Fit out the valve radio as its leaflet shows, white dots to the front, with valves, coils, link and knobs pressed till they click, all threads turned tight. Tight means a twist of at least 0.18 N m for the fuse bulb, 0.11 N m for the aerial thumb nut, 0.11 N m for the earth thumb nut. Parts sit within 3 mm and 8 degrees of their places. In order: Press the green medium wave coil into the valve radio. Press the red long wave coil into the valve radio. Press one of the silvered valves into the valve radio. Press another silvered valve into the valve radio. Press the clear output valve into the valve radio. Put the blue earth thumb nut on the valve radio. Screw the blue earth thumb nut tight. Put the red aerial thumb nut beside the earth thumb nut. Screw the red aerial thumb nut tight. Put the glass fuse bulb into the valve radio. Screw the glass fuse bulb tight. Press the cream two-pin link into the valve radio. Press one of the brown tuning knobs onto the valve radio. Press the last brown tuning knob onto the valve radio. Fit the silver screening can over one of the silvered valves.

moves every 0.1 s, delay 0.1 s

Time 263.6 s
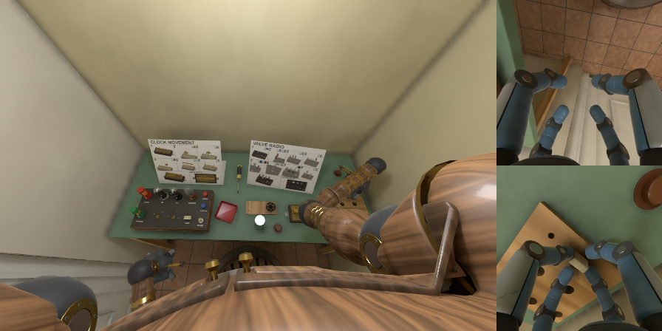C557 R653738358500600499600500497032t500474679i526500679m500526679r474500679e566668301 L398740259482598512578522442059t500540679i539500679m500461679r461500679e458649161

Rt500503500i495500500m500497500r505500500
Rt500500499i494500500m500499499r505500500
Ri495500500r505500500
Ri494500500r505500500
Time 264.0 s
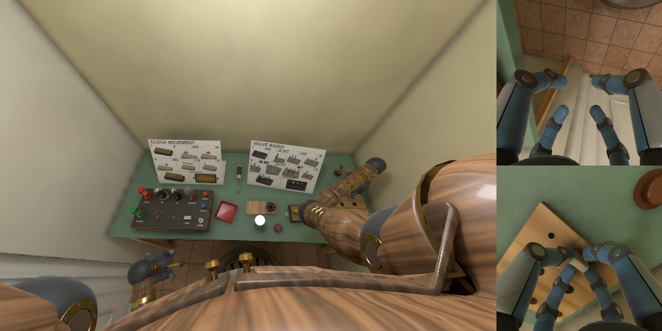C557 R653738358500600499600500497030t500475679i520500679m500525680r479500679e566668301 L398741259482598512578522442059t500540679i539500679m500461679r461500679e458649161

Ri494500500r506500500
Ri494500500r506500500
Ri494500500r506500500
Rt500503499i495500497m500495498r504500497
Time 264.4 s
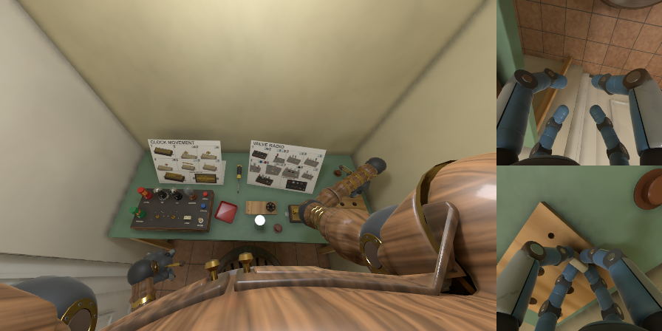C557 R653738358500600499600500497030t500475679i515500680m500525679r484500680e566668301 L398740259482598512578522442059t500540679i539500679m500461679r461500679e458649161

Rt500508496i488500492m500487494r512500492
Rt500513493i480500486m500480489r519500487
Rt500514493i479500487m500479489r521500487
R499493499m500480489
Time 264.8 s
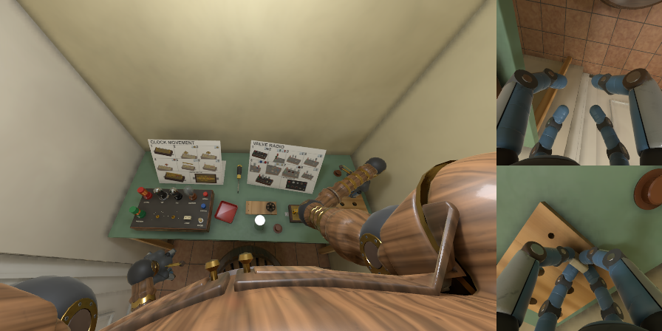C557 R653738358500600499600500497026t500477678i514500679m500523678r486500679e566668301 L398740259482598512578522442059t500540679i539500679m500461679r461500679e458649161

R499485498
R495471498501497499500
R487456499502491498500
R475452499504486497500
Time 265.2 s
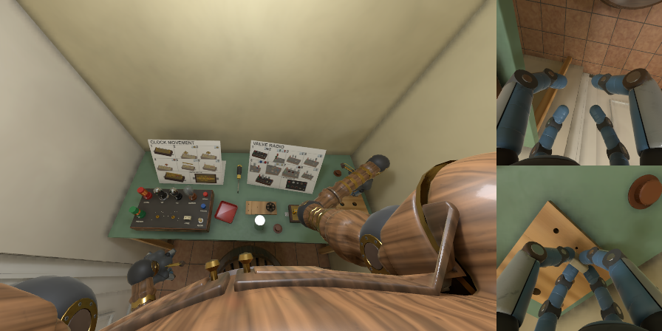C557 R651729358501600501600499501026t500477678i514500679m500523678r486500678e565668300 L398740259481598512578522442059t500540679i539500679m500461679r461500679e458649161

R462460497506485495500
R456471497507485494500
R457481497507486495500
R460488497507487496500
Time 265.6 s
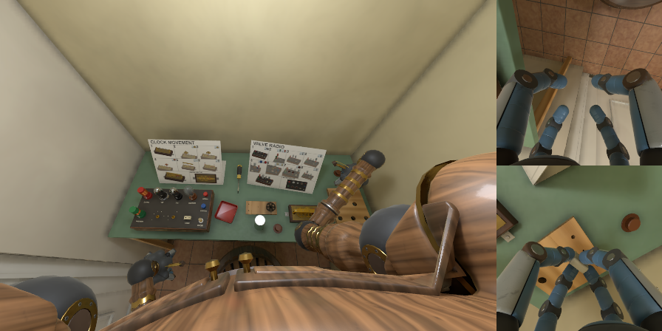C557 R636713358510599511597488522026t500477678i514500679m500523678r486500678e561674282 L398741259482598512578522442059t500540679i539500679m500461679r461500679e458649161

R461491498507486496500
R455494498507484495500e521500440
R448496498506482496500e521496443
R442498497505480497500e521494451
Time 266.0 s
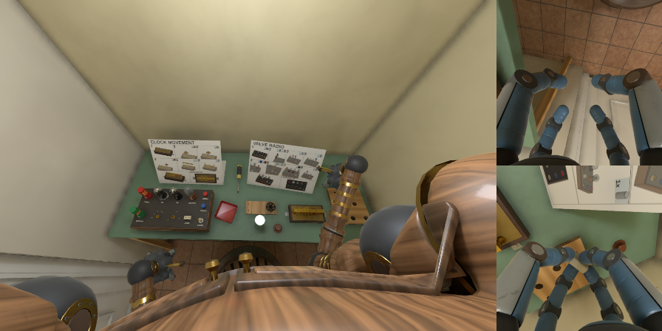C557 R617710358515596523588477541026t500477678i514500679m500523678r486500678e569677254 L398740260482598512578522442059t500540679i539500679m500461679r461500679e458649162

R439498498504478497500
R438500497501476498500
R438500497499475499500
R439501496499475499500
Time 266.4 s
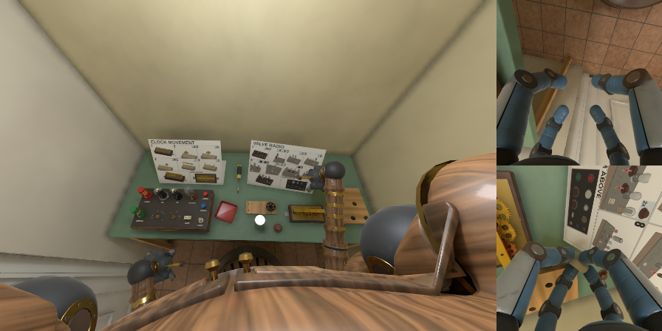C557 R591709357510595531568471567026t500477678i514500679m500523678r486500678e577674238 L398740260482598512578522442059t500540679i539500679m500461679r461500679e458649162

R440501494499475499500e513496493
R440500492499475498500e513497497
R440500490499474498500e510498500
R440500489499474498500e508499503
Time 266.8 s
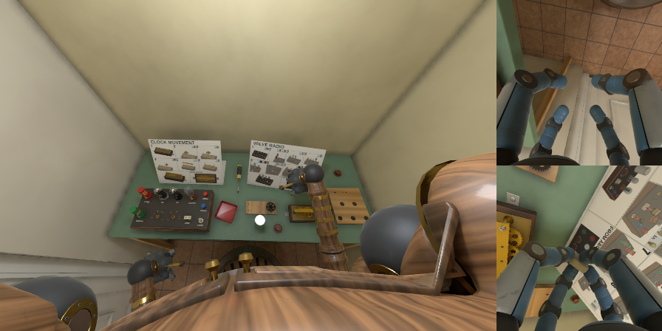C557 R564709354502595532537470588026t500477678i514500679m500523678r486500678e582673235 L398740260482598512578522442059t500540679i539500679m500461679r461500679e458649162

R441500487499474499500e507499505
R442500484500474499500e506500506
R443500482500474498500e505500507
R444500480500474498500e504501509
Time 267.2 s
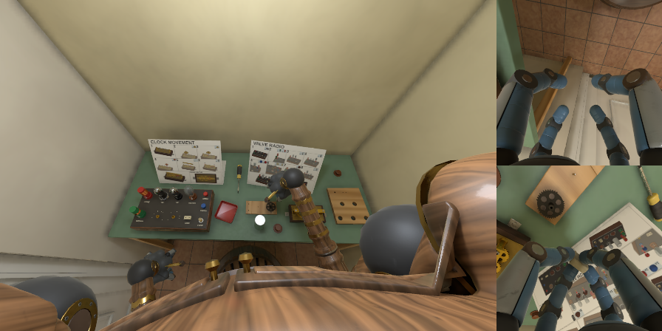C557 R538709348494595531500469595026t500477678i514500679m500523678r486500678e586672237 L398740260482598512578522442059t500540679i539500679m500461679r461500679e458649162

R445500479500474499500e502501510
R445500478501475499500
R444499478501475499500
R444499479501475499500
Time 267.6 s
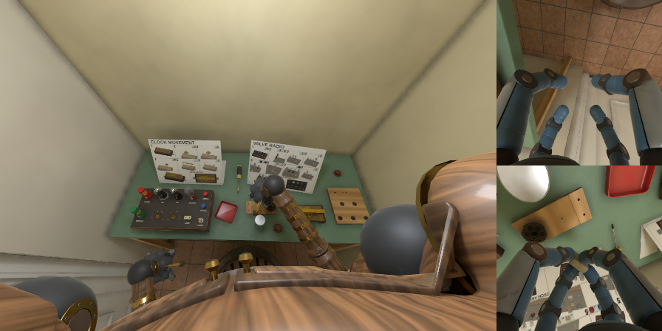C557 R513709339486595528462469587026t500477678i514500679m500523678r486500678e586673241 L398741260482598512578522442059t500540679i539500679m500461679r461500679e458649162

R444498480501475499500
R444498481501476499500
R443498482501477499500
R442497483500477497500
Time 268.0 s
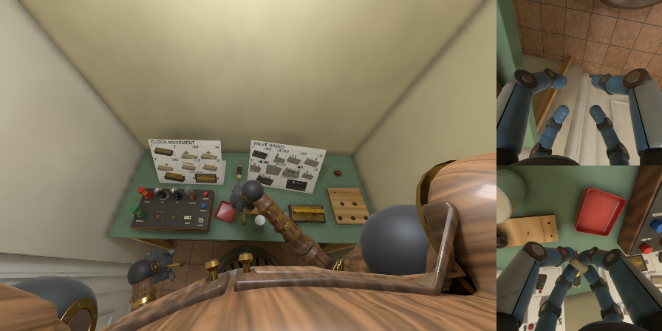C557 R488709330479595523432469566026t500477678i514500679m500523678r486500678e579675249 L398741260482598512578522442059t500540679i539500679m500461679r461500679e458649162

R442496484499478495500
R441496485497479493500
R441496486496479491500
R440495486495480490500
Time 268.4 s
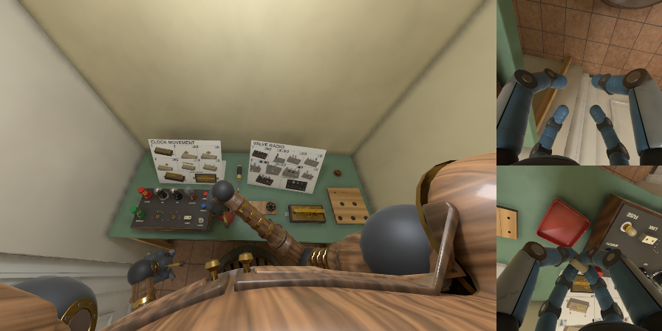C557 R462708322481597514411477540026t500477678i514500679m500523678r486500678e560677259 L398741260482598512578522442059t500540679i539500679m500461679r461500679e458649162

R440495487494482489500
R441496487495483490500e431484520
R442497487496483491500
R449499487497486494500
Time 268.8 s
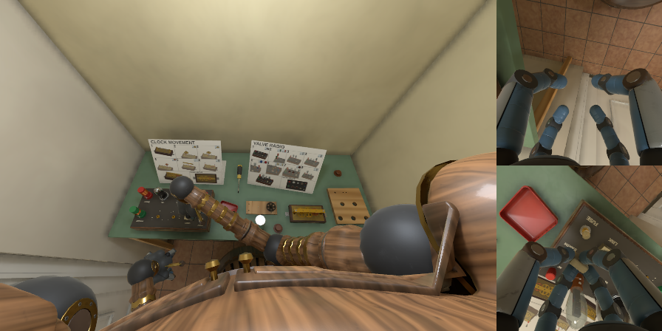C557 R436707316496600503401495515026t500477678i514500679m500523678r486500678e530672269 L398741260482598512578522442059t500540679i539500679m500461679r461500679e459649161

R461501491499490497500
R478505494500494500500
R494507497
R502507499
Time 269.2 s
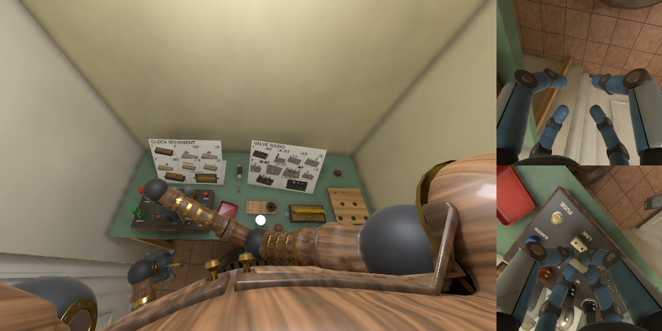C557 R422708313501600500400501501026t500477678i514500679m500523678r486500678e514666273 L399741260482598512578522442059t500540679i539500679m500461679r461500679e460649162

R503505500
R501503500
hold
R501499499
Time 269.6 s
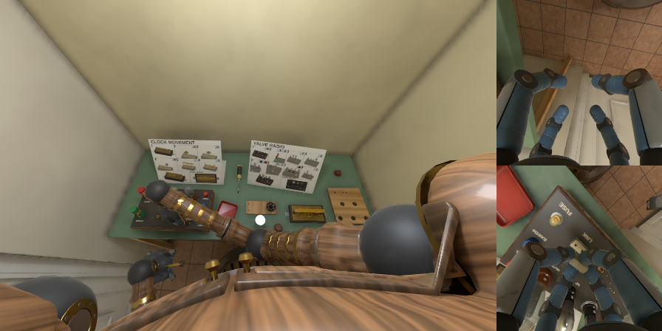C557 R422710313500600500400500502026t500477678i514500679m500523678r486500678e514666273 L398741260482598512578522442059t500540679i539500679m500461679r461500679e459649162

hold
hold
hold
R502500500
R503500500
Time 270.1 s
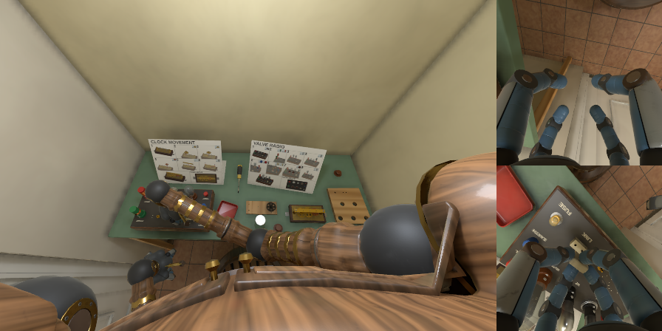C557 R422710313500600501400500502026t500477678i514500679m500523678r486500678e515666273 L399741260482598512578522442059t500540679i539500679m500461679r461500679e459649162

hold
hold
hold
R500508499501501500500
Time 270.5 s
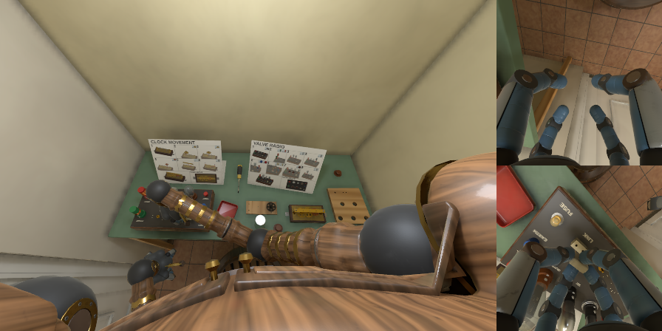C557 R422710313500600501400500502026t500477678i514500679m500523678r486500678e515667273 L399741260482598512578522442059t500540679i539500679m500461679r461500679e459649162

R500515499502502501500
R500513499502501501500
R501508499
R501506499
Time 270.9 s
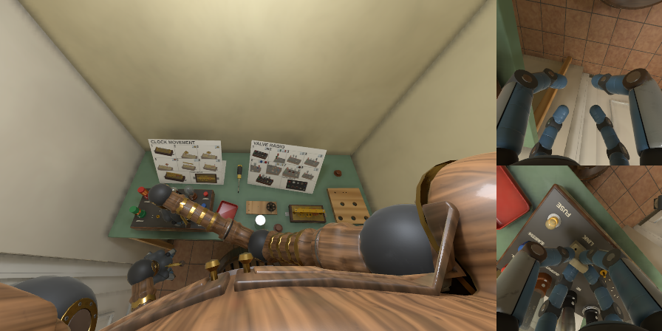C557 R422715313500600503400499503026t500477678i514500679m500523678r486500678e516667272 L399741260482598512578522442059t500540679i539500679m500461679r461500679e459649162

R501506499
R501504499
hold
R501499500
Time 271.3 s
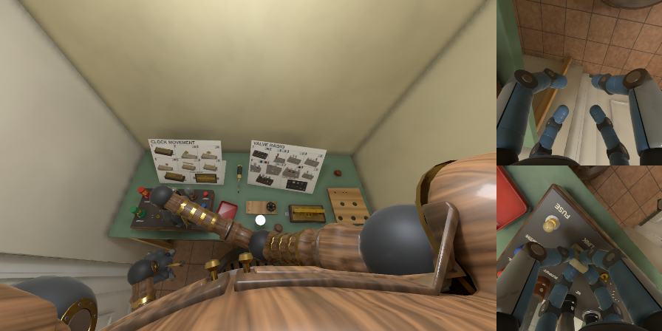C557 R422718312500600503400500503026t500477678i514500679m500523678r486500678e517667272 L399741260482598512578522442059t500540679i539500679m500461679r461500679e459649162

hold
hold
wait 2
R500498500
hold
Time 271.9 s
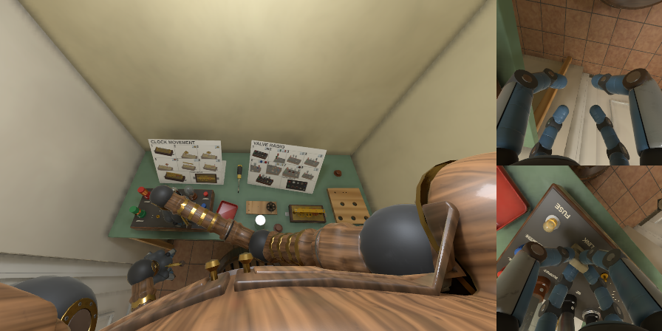C557 R422718313500600503400499503026t500477678i514500679m500523678r486500678e517668272 L399741260482598512578522442059t500540679i539500679m500461679r461500679e459649162

hold
hold
R501504500
R501510499
R501511499
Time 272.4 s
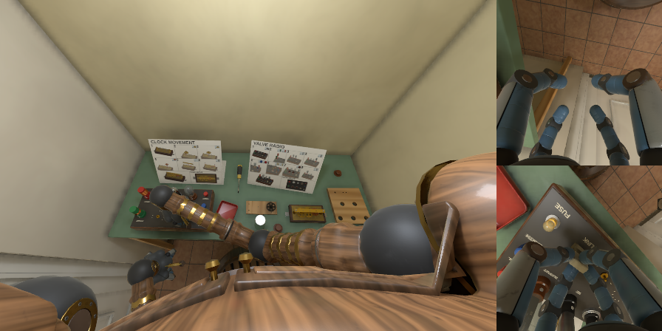C557 R422718313500600503400500503026t500477678i514500679m500522678r486500678e517667272 L398741260482598512578522442059t500540679i539500679m500461679r461500679e459649162

R501509500t500514492m501481490
R501510500
R500508500t500513493i480501487m500480489
R501504500
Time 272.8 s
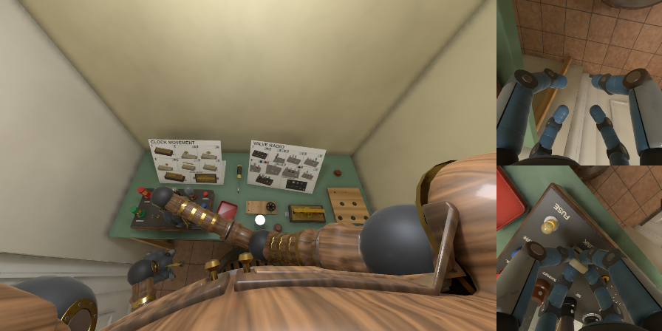C557 R421720313499600503400499503026t500477678i513499678m500522678r486500678e516668272 L398741260482598512578522442059t500540679i539500679m500461679r461500679e458649162

R501499500
R501497500
R501495500
hold
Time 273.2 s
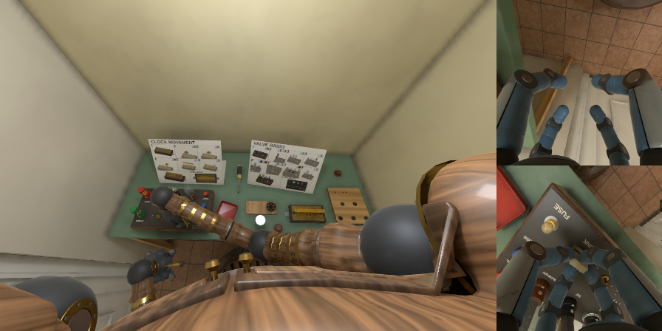C557 R422720313500600502400500503026t500476678i514499678m500522678r486500678e517668272 L398741260482598512578522442059t500540679i539500679m500461679r461500679e459649162

hold
Rt500510495i484500491m500485492r515500491
Rt500503498i495500497m500495497r505500497
Rt500499500i501500500m500501500r499500500
Rt500499500m500501500r499500500
Rt500499500i501500500m500502500r498500500
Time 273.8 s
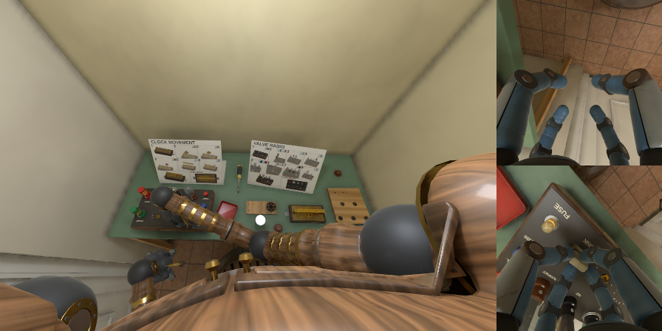C557 R422719313499600503400499503029t500474679i516499679m500523678r485500679e517668272 L399740260482598512578522442059t500540679i539500679m500461679r461500679e459649162

R501499499t500498500i501500499m500502500r498500500
Rt500495500i507500499m500505500r493500500
Rt500491500i517501499m500508500r485500500
Rt500493500i515501500m500506500
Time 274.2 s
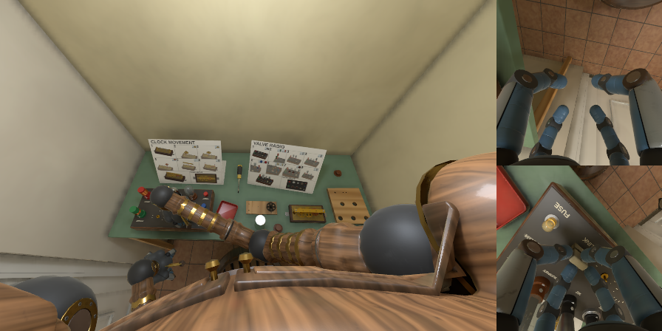C557 R422719313499600503400499503036t500471679i519499678m500527678r481500679e517667272 L399741260482598512578522442059t500540679i539500679m500461679r461500679e459649162

Rt500498500i510501500
R502498499t500502500
R501490499t500503500
R503481500
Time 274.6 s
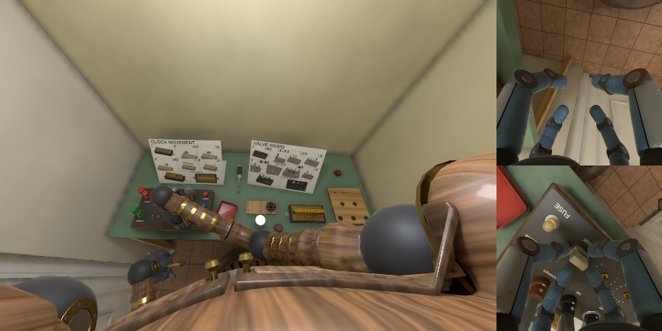C557 R422718313500600503400499503045t500467679i532500678m500532678r469500679e517668272 L399741260482598512578522442059t500540679i539500679m500461679r461500679e459649162

R513477507500500501500
R526478515501500502500
R538477523502500504500
R546476528504500507500
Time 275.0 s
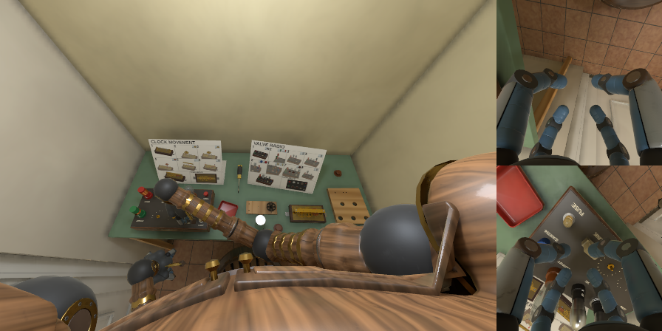C557 R429708317497600504400496503044t500468679i532500678m500532678r469500679e520669273 L399741260482598512578522442059t500540679i539500679m500461679r461500679e459649162

R550477530505501508500
R551478529506501509500
R551478529508501508500
R551479529508502507500
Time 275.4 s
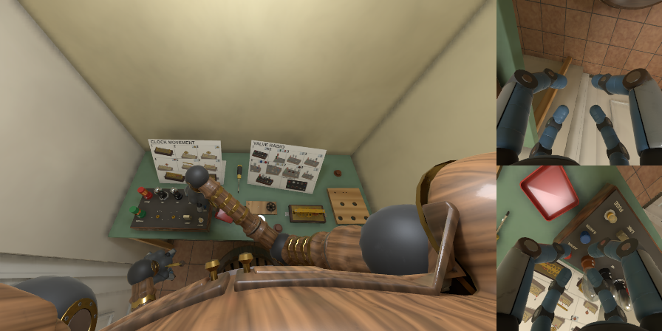C557 R449698331483598512402483503044t500468679i532500678m500532678r469500679e536674270 L398741260482598512578522442059t500540679i539500679m500461679r461500679e459649161

R552480527508502505500
R554482526507503503500
R556485524505503501500
R557487521504503498500
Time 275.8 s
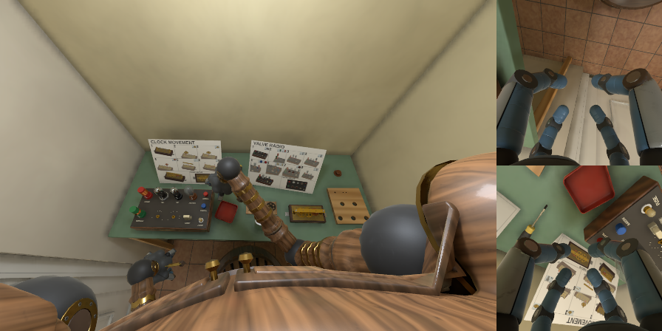C557 R472689343477594523403475504044t500468679i532500678m500532678r469500679e550677265 L398741260482598512578522442059t500540679i539500679m500461679r461500679e459649162

R558488518503503497500
R559490516502504496500
R560493513502504495500
R560494511501504495500
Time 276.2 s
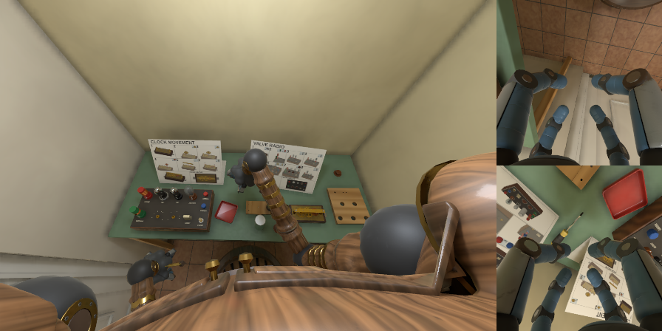C557 R497684352481594528403479507044t500468679i532500678m500532678r469500679e558677262 L398741260482598512578522442059t500540679i539500679m500461679r461500679e458649162

R561496509501504495500e516500493
R561497508501504495500e518499492
R560499505501504495500e517499490
R561500504501504495500
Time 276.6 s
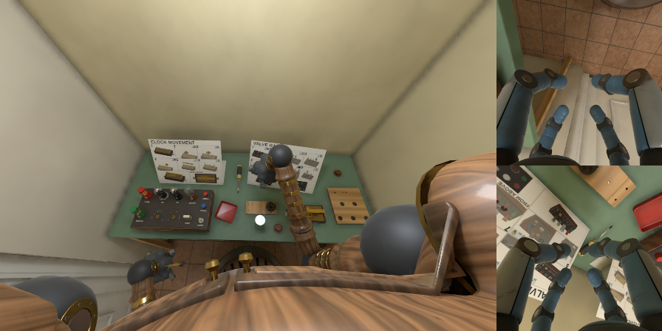C557 R524683356489595530402485512044t500468679i532500678m500532678r469500679e565677258 L398741260482598512578522442059t500540679i539500679m500461679r461500679e458649162

R561502503501504495500
R561502502501504495500
R561503501500504495500
R561504502500504495500
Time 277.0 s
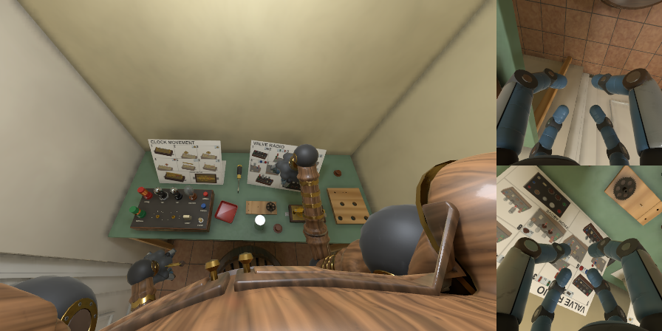C557 R551684358497595531402491518044t500468679i532500678m500532678r469500679e571677253 L398741260482598512578522442059t500540679i539500679m500461679r461500679e458649162

R561505504500504494500
R560506506500504494500
R559507508501504495500
R559508509501504495500
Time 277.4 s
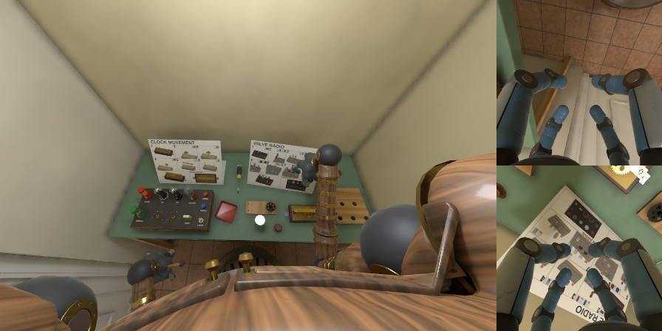C557 R578686360505595531403497523044t500468679i532500678m500532678r469500679e572676251 L398740260482598512578522442059t500540679i539500679m500461679r461500679e458649162

R559509511500504495500
R558510514500504495500
R556512518500504496500
R554513521500503496500
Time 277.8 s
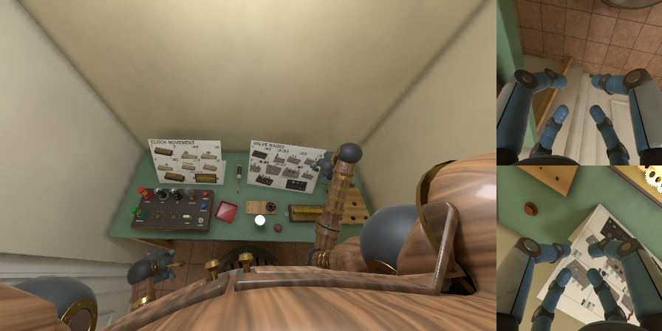C557 R605691365512595530404503528044t500468679i532500678m500532678r469500679e568677258 L398740260482598512578522442059t500540679i539500679m500461679r461500679e458649162

R548514522498503497500
R542513522497503499500
R538514523495503500500e481486562
R535515524494502501500e488481565
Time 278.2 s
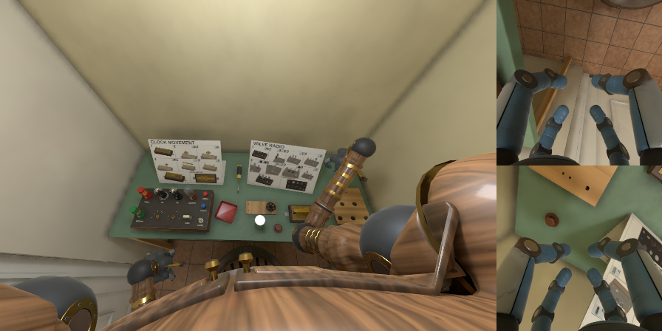C557 R626697375513596526405504531044t500468679i532500678m500532678r469500679e559675280 L398740259482598512578522442059t500540679i539500679m500461679r461500679e458649161

R533516525493502502500
R535520526491502503500
R537525528490501504500
R535529527491501504500
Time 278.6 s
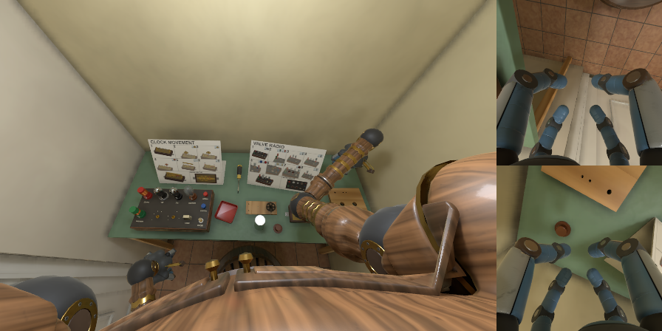C557 R641706385507599513406502533044t500468679i532500678m500532678r469500679e558665308 L398740259482598512578522442059t500540679i539500679m500461679r461500679e458649161

R529534523492500503500
R524537518494500502500
R516538512496500501500e522483517
R507535507498500500500
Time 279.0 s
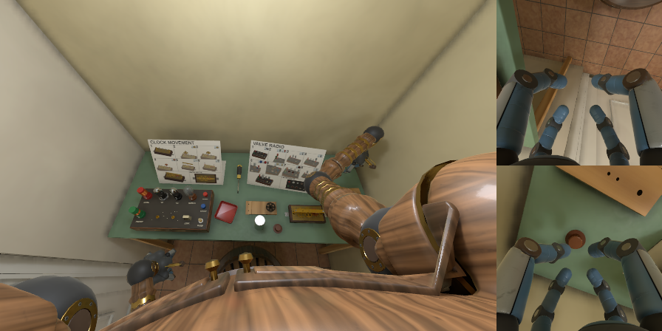C557 R653723393500600501406500533044t500468679i532500678m500532678r469500679e572653325 L398740259482598512578522442059t500540679i539500679m500461679r461500679e458649161

R501522504
R499509501
R498502500
hold
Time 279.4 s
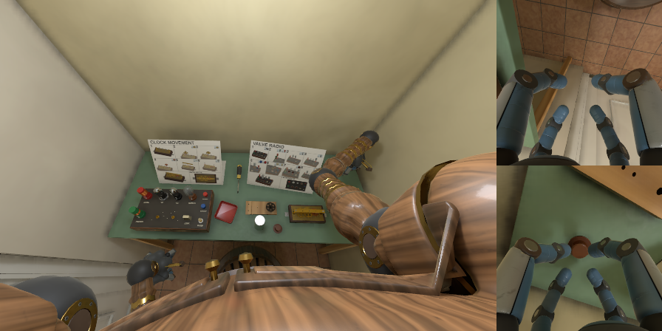C557 R655732395500600499405500533044t500468679i532500678m500532678r469500679e576650328 L398740259482598512578522442059t500540679i539500679m500461679r461500679e458649161

hold
hold
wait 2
R498498499
hold
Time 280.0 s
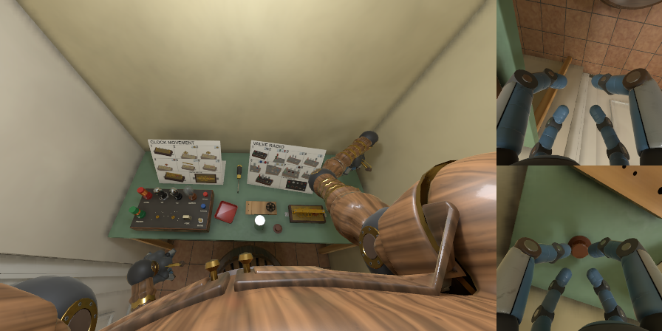C557 R655732395500600500405500533044t500468679i532500678m500532678r469500679e576650327 L398740259482598512578522442059t500540679i539500679m500461679r461500679e458649161

hold
R499501499
R499511499
R500521499
